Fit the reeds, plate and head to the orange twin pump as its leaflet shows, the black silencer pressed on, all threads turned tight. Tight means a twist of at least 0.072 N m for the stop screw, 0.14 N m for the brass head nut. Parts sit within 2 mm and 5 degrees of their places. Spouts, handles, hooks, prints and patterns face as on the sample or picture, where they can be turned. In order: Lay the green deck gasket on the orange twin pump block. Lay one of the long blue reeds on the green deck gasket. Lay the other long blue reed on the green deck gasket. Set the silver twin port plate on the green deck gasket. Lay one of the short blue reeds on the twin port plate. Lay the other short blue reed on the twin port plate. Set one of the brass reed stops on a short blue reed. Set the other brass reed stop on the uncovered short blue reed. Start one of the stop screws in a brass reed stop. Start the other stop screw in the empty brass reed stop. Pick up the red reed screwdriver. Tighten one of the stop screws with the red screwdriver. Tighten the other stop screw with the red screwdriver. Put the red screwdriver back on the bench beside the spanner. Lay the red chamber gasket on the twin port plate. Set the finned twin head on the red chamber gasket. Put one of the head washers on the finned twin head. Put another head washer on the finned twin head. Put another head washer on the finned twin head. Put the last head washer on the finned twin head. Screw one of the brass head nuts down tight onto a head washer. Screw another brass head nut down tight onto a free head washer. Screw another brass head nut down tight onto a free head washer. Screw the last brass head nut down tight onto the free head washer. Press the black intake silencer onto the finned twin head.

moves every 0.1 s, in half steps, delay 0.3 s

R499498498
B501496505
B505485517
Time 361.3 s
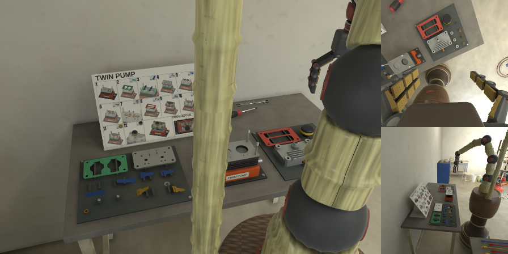C537 R610611441500600499599500485132e569499354

R504496498 B510470532
B515458546
B518450555
B520447559
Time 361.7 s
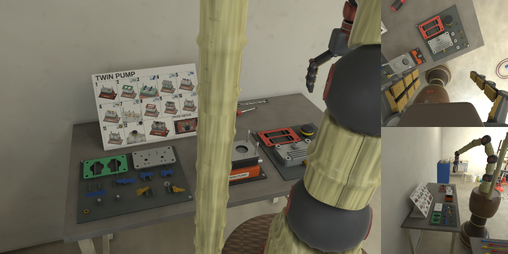C537 R609611443500600500599500488132e571499355

B519448557
B516455549
B512467537
B507481521
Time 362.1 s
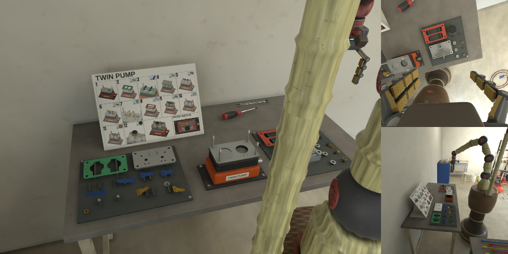C537 R612611456500600499600500505132e587499363

hold
hold
hold
hold
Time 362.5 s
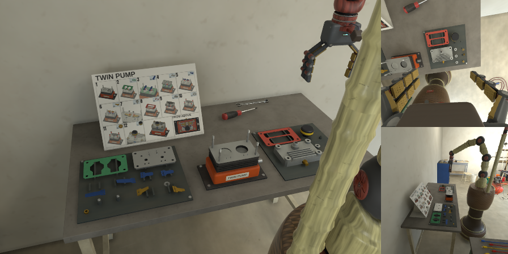C537 R612611464500600499599500514132e596499368

hold
hold
hold
hold
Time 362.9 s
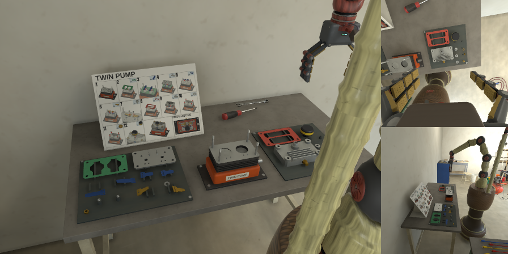C537 R611611463500600499599500514132e597499369

R487500496500496500476
R473504496500492500500
R446512495500488500500
R423516490500482500500
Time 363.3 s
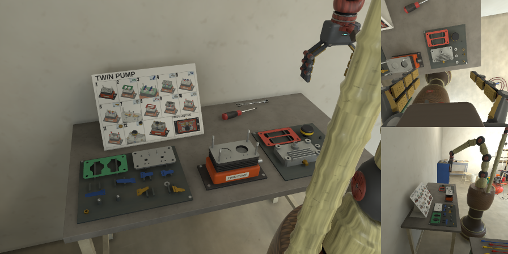C537 R611611463500600499599500514132e597499369

R401522488500474500500
R387524489500470502500
R380528488500470502500
R380528488500470502500
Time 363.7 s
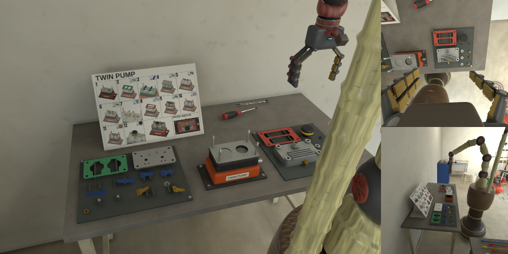C537 R598615462501600499597500525126e594499369

R381528490501468504500
R383528489501468504500
R383528489500470502500
R382528487500470502500
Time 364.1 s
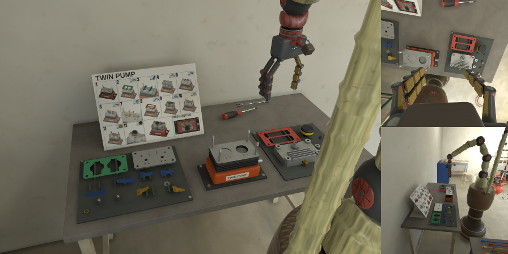C537 R575620461501600499590499544108e587500370

R383528489501468504500
R383526489501468504500
R385526489501470504500
R385528489500470502500
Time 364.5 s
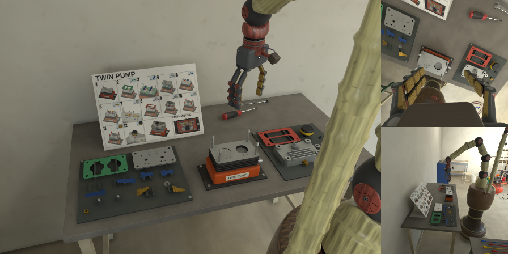C537 R546628458502600500575499566108e578502374

R383528489498468502500
R381528490499468504500
R383526491501470504500
R385526489500470502500
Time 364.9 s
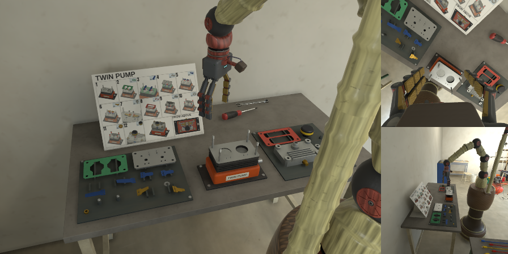C537 R523633457501600500560499580108e567507380

R383526489500470502500
R383528489501468504500
R383528491501468504500
R383528491500470502500
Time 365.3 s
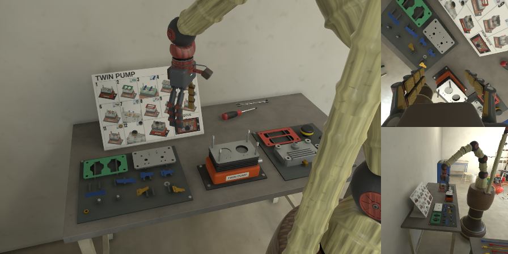C537 R494641454502600499538500593108e553514385

R383526489500470502500
R383528489501468504500
R383526491501468504500
R385526491500470502500
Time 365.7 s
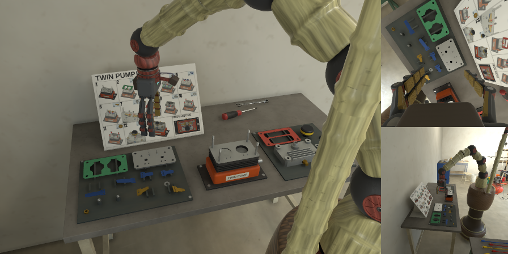C537 R471647453501600500518500598108e537525389

R385526491500470502500
R389528490501472504500
R410530493503476504500
R436532494503482504500
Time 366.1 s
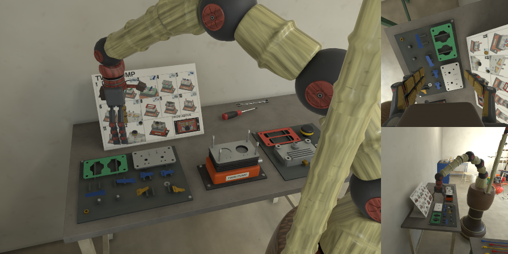C537 R445653451501600499495501600108e521540392

R467528497501490504500
R490522500
R500510500
R502502500
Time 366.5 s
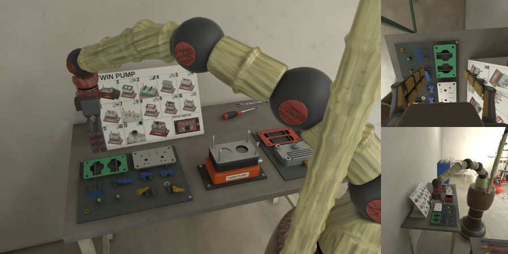C537 R424662449501600500476500597108e508557393

hold
hold
hold
hold
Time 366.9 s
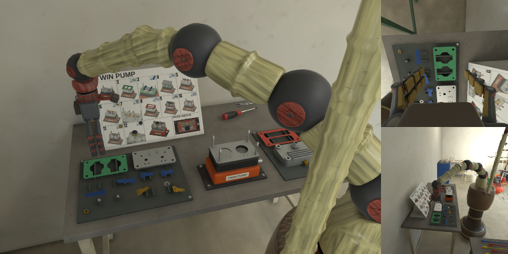C537 R423664449500600500475500597108e507560393

R508492497
hold
hold
hold
hold
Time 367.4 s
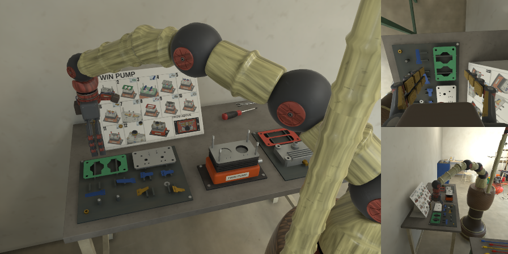C537 R423664449500600500475500597108e507559393

R504500497
R504514497e491538506
R504530497e489556506
R504546497e489566506
R502540498e491560506
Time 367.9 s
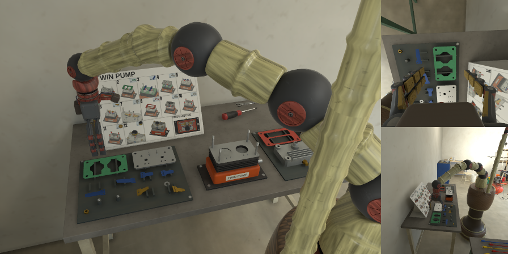C537 R423664449500600500475500597108e507559393

R504532497e491556506
R504530497e492556503
R504532497e491558506
R504532497e491556506
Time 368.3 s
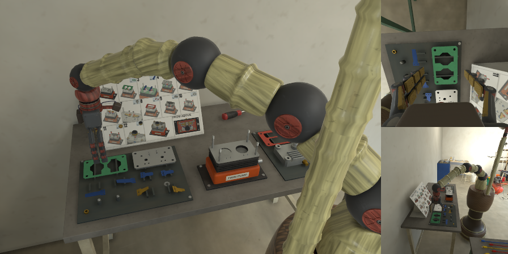C537 R423673449500600500475500597108e507568394

R504522497e492550503
R504508497e492540503
hold
hold
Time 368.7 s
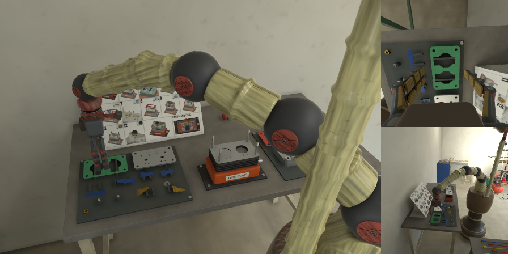C537 R423681449500600500475500597108e507575394

hold
hold
R504506501
R507512505
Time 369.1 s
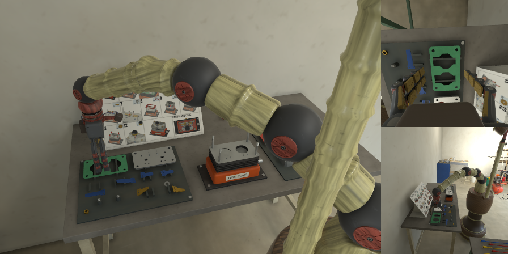C537 R423682449500600500475500597108e507578393

R509518505500498500500
R507520503
R504522499
R504520497
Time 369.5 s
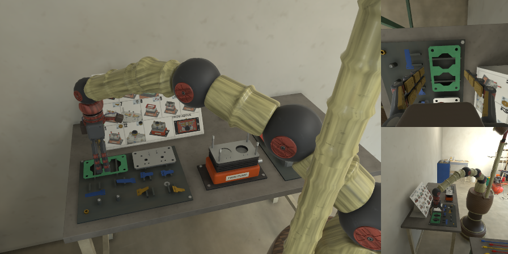C537 R424684450500600500475500597108e507579394

R504516497
R504512497
hold
R502498500
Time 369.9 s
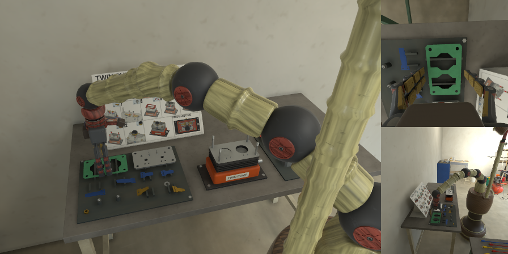C537 R424690450500600500475500597108e506581395

R502496500500500500484
hold
hold
hold
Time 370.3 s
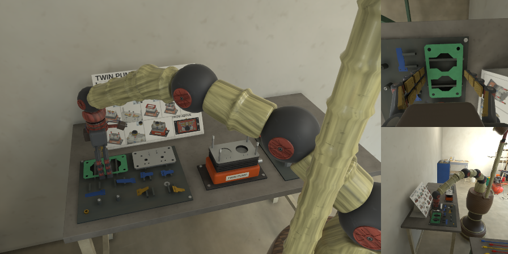C537 R424692450500600500475500597108e506582395

hold
hold
hold
R504496497500500500495
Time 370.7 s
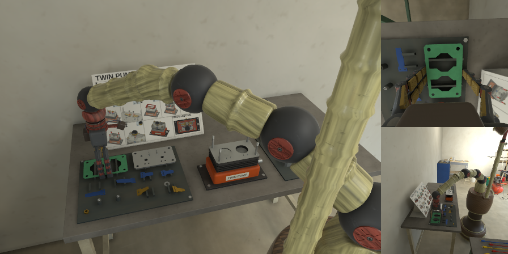C537 R424692450500600500475500597100e506583395

hold
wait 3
R502496498
hold
hold
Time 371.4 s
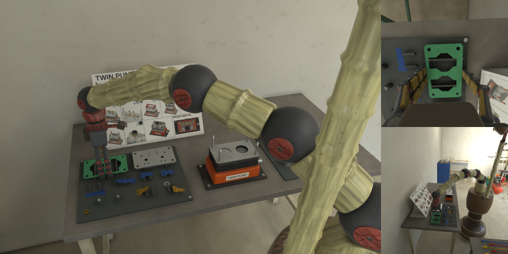C537 R424692450500600500475500597095e506583395

hold
R504482497
R510466496
R528444497
R550434498
R577436497
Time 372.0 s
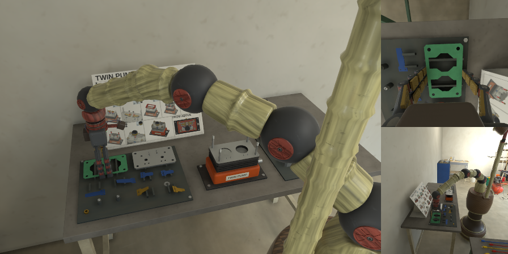C537 R424691450500600500475500597095e506582395

R594448494
R602454493
R603456495
R603458495500500498500
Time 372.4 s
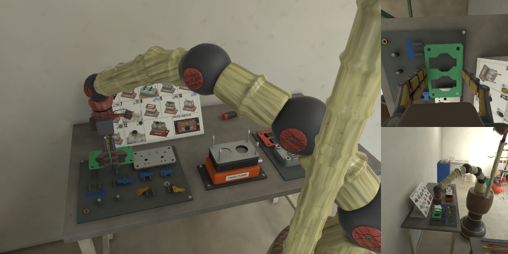C537 R431681450499600500475500597095e514567393

R603456495
R603456495
R603456495
R603456497
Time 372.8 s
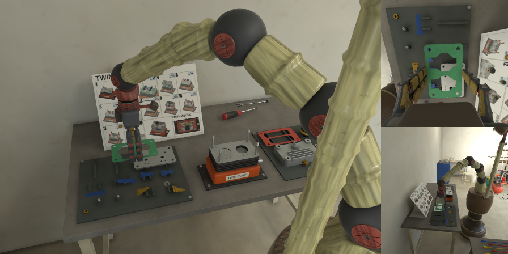C537 R456671449499600500475500597095e528550389

R603456497
R605458495
R607462494
R607466496
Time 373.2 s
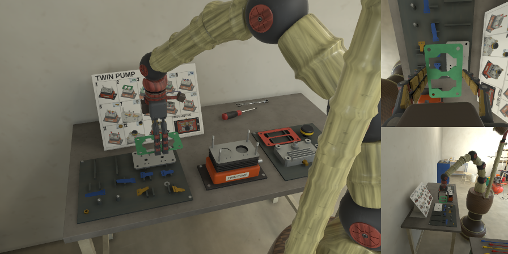C537 R478662448499600500475499597095e543537384

R607470496
R607474496
R609478496
R611482496
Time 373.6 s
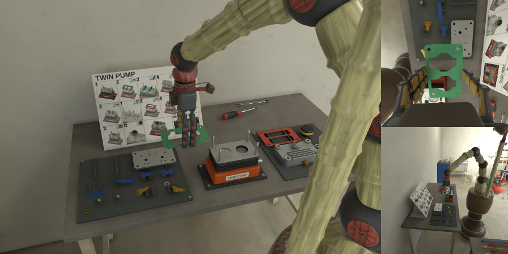C537 R497655447499600500475500597095e558528378

R609484496
R597492498
R581502499
R551516500
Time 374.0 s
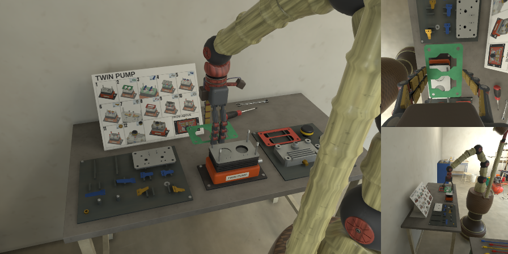C537 R520650446499600500475500597095e571522371

R522522498
R506514499
R502502500
hold
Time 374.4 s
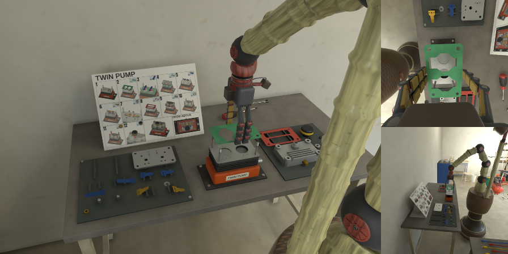C537 R539650446499600500475500597095e577520368

hold
R502500498
R501504496
R501506494
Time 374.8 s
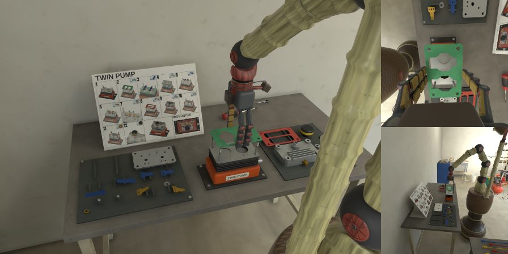C537 R540653446500600500475500597095e577521369

R501506494
hold
hold
hold
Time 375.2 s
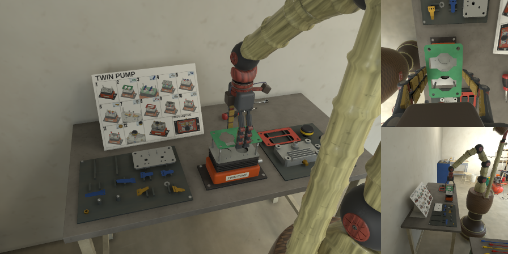C537 R540654445500600500475500597095e576521370

R502500498
R502502498
R502506498
R502508498
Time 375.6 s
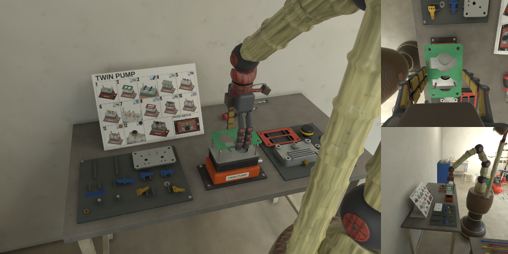C537 R540655445500600500475500597095e576521370

R502508498
R502508500
R502508498
R504508497
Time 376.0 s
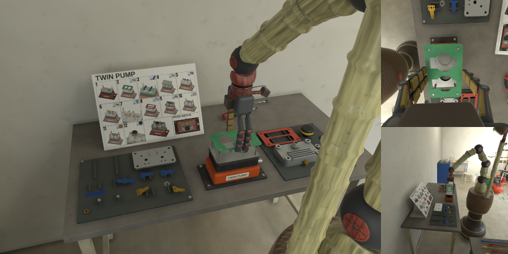C537 R540657445500600500475500597095e576522371

R504506497
R502506500
R502508500
R502508498
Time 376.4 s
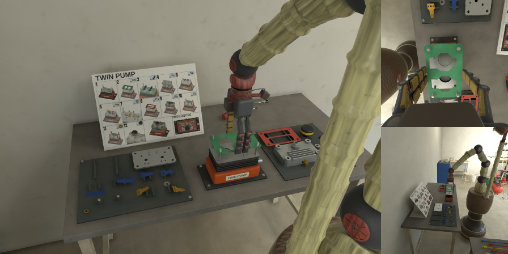C537 R540659445500600500475500597095e575523372

R502506498
R502506498
R502508498
R502508498
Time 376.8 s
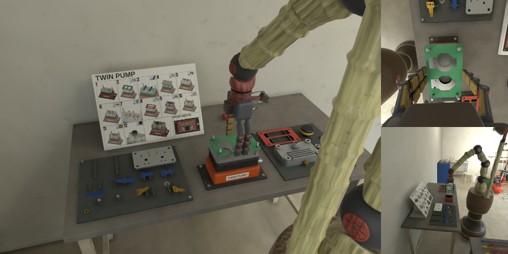C537 R540662445500600500475500597095e575523373

R502508500
R504508499
R504508497
R502506498
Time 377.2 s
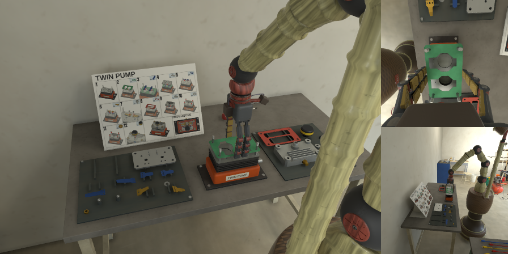C537 R540664445500600500475500597095e574524374

R502506498
R502508498
R502508498
R502506500
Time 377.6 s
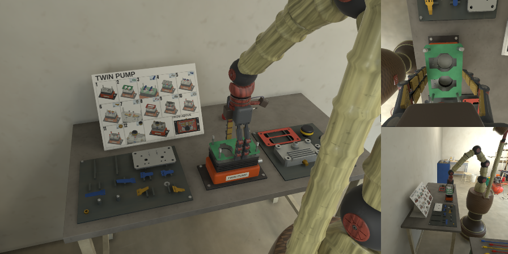C537 R540666445500600500475500597095e573525376

R502502500
hold
hold
R502498498502500500511
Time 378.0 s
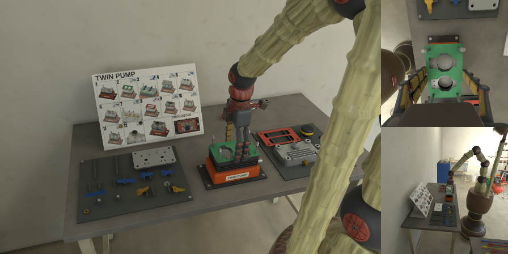C537 R540668445500600500475500597095e573526377

R502496498
hold
R504496499500500502500
hold
R502496498
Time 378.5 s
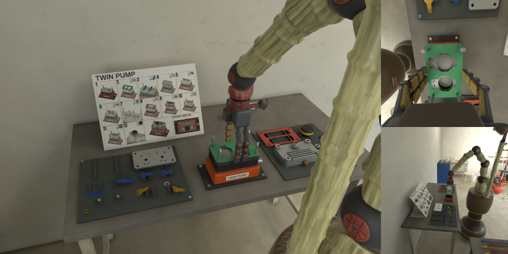C537 R540668445501600500475500597095e573526377

hold
hold
hold
hold
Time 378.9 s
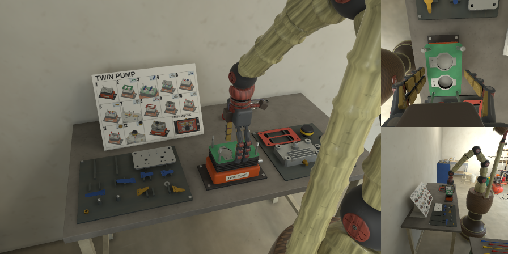C537 R540668445500600500475500597106e573526377

R504486497
R502470498
R491446497
R477430496500500502460
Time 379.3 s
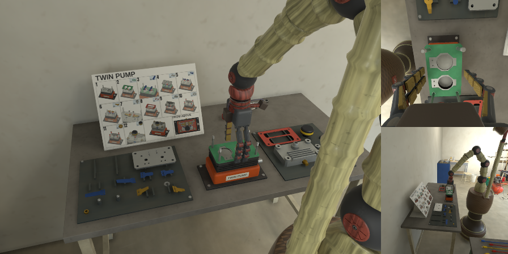C537 R540668445500600500475500597106e573526377

R454426491498498502460
R435434489498498502460
R417460488499498504500
R406486483499498506500
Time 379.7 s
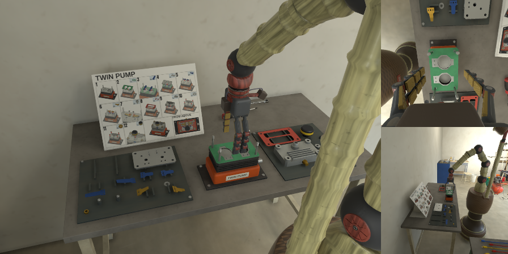C537 R536656444499600500475499597106e575522371

R404508482499496506460
R404520484499496506460
R406530483499498506460
R408532483501498506460
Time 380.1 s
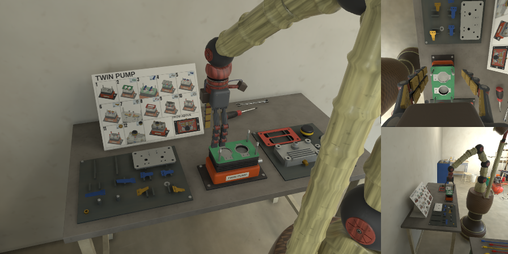C537 R518650441497600500473500596091e570522369

R408534483501498506460
R408534483499498506465
R408534483499498506500
R408534483501498506500
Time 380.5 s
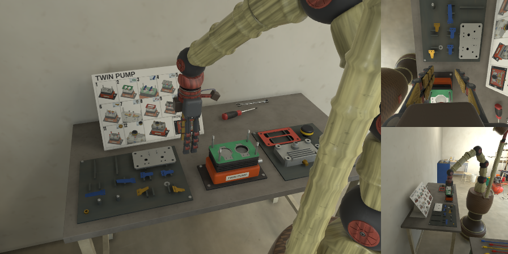C537 R499656439495600499471499596059e560526374

R408534483501496508500
R408534483
R408534483499498506500
R406534483499498506500
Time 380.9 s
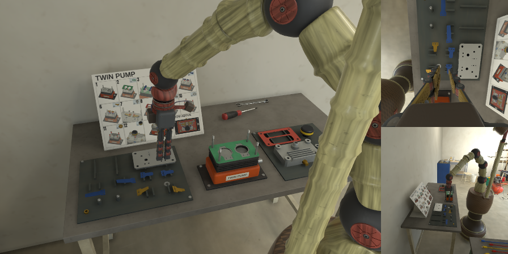C537 R476664435492600499470498595024e547533378

R408534485501498508500
R412534484501498506500
R427536486501498506500
R441538490
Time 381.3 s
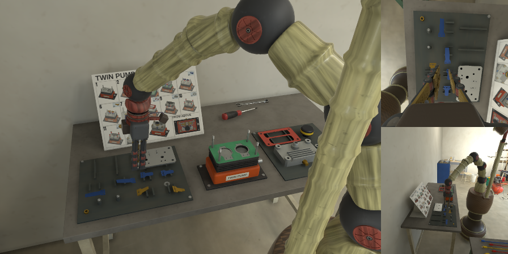C537 R458671432489599498468498595024e535542380

R468532493
R489524498
R502512500
R504502499
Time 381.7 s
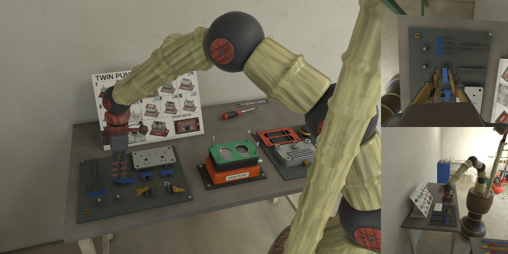C537 R440681429487599499467497594024e524551382

hold
hold
hold
R500502498
